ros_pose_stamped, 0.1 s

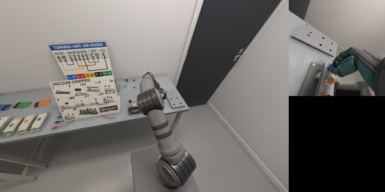R 501 -98 952, 0 0 -100, -41 -91 0, 12, tips 13 27 104, 18 53 105, 3 51 105. Base. Camera 19 142 1518, 68 -15 -72, -21 -98 0
pose: {position: {x: 0.5007, y: -0.0980, z: 0.9519}, orientation: {x: 0.978, y: -0.211, z: -0.002, w: 0.001}}
gripper: {position: 0.0123}
thumb: {thumb_x: 0.0134, thumb_y: 0.0272, thumb_z: 0.1039}
index: {index_x: 0.0182, index_y: 0.0531, index_z: 0.1054}
middle: {middle_x: 0.0029, middle_y: 0.0510, middle_z: 0.1049}
base: {forward: 0.0000, left: 0.0000, turn_left: 0.000}

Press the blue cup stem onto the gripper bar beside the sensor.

pose: {position: {x: 0.5003, y: -0.0978, z: 0.9487}, orientation: {x: 0.977, y: -0.211, z: -0.011, w: 0.014}}
gripper: {position: 0.0000}
thumb: {thumb_x: 0.0150, thumb_y: 0.0405, thumb_z: 0.0993}
index: {index_x: 0.0176, index_y: 0.0429, index_z: 0.1022}
middle: {middle_x: 0.0041, middle_y: 0.0470, middle_z: 0.1037}
